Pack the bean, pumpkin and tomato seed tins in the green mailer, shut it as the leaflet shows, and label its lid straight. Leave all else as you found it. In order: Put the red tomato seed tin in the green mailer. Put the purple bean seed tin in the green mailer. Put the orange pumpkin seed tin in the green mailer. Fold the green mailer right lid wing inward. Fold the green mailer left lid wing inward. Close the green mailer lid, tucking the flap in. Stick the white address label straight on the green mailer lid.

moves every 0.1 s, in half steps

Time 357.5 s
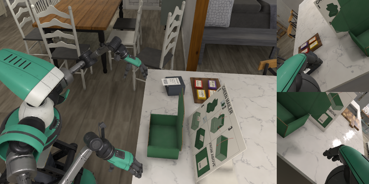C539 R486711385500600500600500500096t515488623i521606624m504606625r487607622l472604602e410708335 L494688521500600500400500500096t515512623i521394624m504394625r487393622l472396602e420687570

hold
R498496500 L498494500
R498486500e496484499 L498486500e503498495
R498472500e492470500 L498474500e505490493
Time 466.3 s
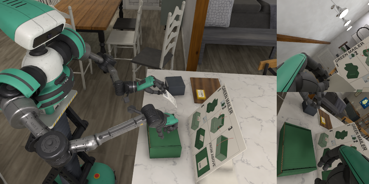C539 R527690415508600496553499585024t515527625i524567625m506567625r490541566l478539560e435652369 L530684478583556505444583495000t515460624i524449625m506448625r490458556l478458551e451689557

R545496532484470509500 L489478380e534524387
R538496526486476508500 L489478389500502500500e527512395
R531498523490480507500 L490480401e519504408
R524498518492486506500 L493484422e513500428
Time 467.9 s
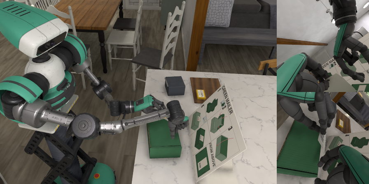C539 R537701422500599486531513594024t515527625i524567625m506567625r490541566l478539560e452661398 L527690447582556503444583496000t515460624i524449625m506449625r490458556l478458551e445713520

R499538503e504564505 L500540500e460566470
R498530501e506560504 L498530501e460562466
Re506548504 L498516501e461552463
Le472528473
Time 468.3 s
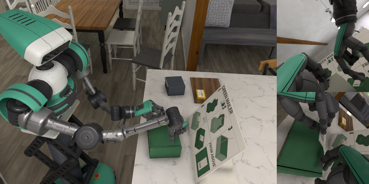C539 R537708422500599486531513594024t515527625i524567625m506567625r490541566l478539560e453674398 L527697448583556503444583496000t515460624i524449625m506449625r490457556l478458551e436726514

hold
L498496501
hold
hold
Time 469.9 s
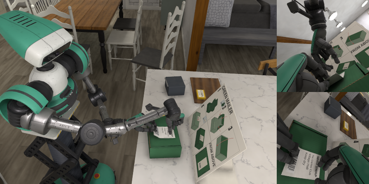C539 R538714440500599486530514594024t515527625i524567625m506567625r490541566l478539560e454677407 L518717446583556505444583497000t515460624i524449625m506449625r490457556l478458551e436727523

R501536502
R499526498
R499518498
R500518500 L498498501502498499500
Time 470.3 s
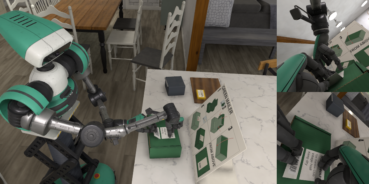C539 R538720440500599486531513594024t515527625i524567625m506567625r490541566l478539560e454680407 L518718446583556505444583497000t515460624i524449625m506449625r490457556l478458551e436727523

R500514500
L500498500500500500500
hold
Ri500502501
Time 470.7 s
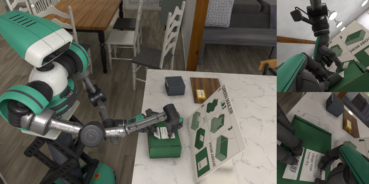C539 R538720441501599486530513594023t515527625i524565625m506567625r490541566l478539560e453680407 L518717446583556506444583497000t516460624i524449625m506449625r490457556l478458551e436727523

hold
R498502496i500503501 L497500499
R498494496
R489490496i500503501
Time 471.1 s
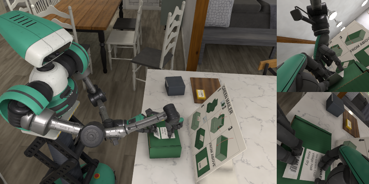C539 R538720440500599486531513594024t515527625i524567626m506567625r490541566l478539560e453680407 L518718446583556506444583497000t515460624i524449625m506449625r490457556l478458551e436727523

R473488499
R469500499i500499500
R478516499 Lm500504497
R489522501 L500498500500500504500t501496499i499503499m500502499
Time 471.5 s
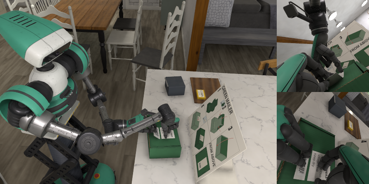C539 R533720440501599486530513594024t515527625i523566625m506567625r490541566l478539560e451686403 L518718446583556506444583497000t515460624i524449625m506449625r490457556l478458551e436727523

R497516499 L503496501500500509500t500501500i500499500m499500500
L503494501499500516500m500499500
L500494500500500520500t500502500i500498500m500498500
Ri501503501 L499494498500500524500t499502500i500497500m500497500e507496486
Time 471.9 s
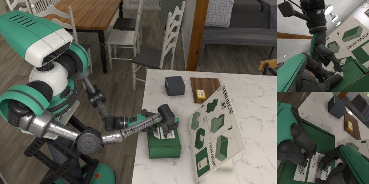C539 R533721441501599487531512594023t515527625i523564625m506567625r490541566l478539560e450686402 L518717446575565505435576497001t516463624i524448625m506447625r490457556l478458551e436727521

L499492498499500527500t499503500i500496500m500496500e522490490
L497490499498500529500t499507499i500491500m500492500r500502504l500501503e530486493
Ri501504501 L491490500498500529500t499507499r500501503e532484492
R498514496 L486490498498500525500t499506499r500503504l501503504e524488489
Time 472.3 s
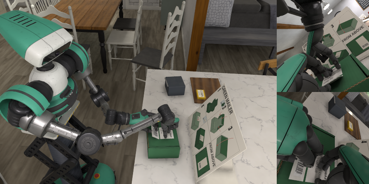C539 R532721440501599487530513594022t515527625i524563624m506566625r490541566l478539560e450686402 L517717447561579505421561496016t516470624i524439625m506439625r490459559l478460554e441725519

R500514496498502501500i501506501 L479490497498500521500t498504500r500501505l501502503e509494487
Ri501508502 L472492497500500513500t498503500l501501503
Ri501509502 L466490498r500499503
Ri501510502m500502501 L471492498t499500500r500500502l500500502
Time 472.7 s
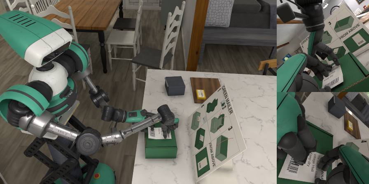C539 R532721440501599487531512594022t515528625i524563624m506566625r490541566l478539560e450686402 L511715446555583504417555496020t514473624i524438625m506439625r490459564l479461558e441724517

Rm500502501 L488500499t500496500r500500502
Ri501510503 Ll500500502
Ri501511503 Lt501496500
hold
R502514499i501512503m500502501
